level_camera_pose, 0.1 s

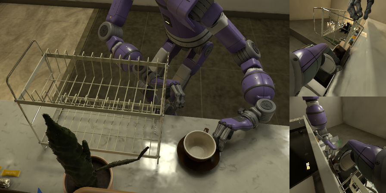R 129 765 593, 31 47 -82, 66 -73 -17, 13, tips 15 33 124, 21 61 125, 4 61 126, -12 61 122. L 250 777 425, -51 58 -63, 74 67 3, 0, tips 15 -38 123, 20 -54 126, 5 -49 122, -12 -49 122. Camera 799, 0 77 64, 100 0 0
R532691398531547418566427483013t500500500i500500500m500500500r500500500 L563694356449558437574567503000t500500500i500500500m500500500r500500500

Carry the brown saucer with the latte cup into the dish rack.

Rt500501499 L563694357449558437574567502000t503475489i499520490m500504499
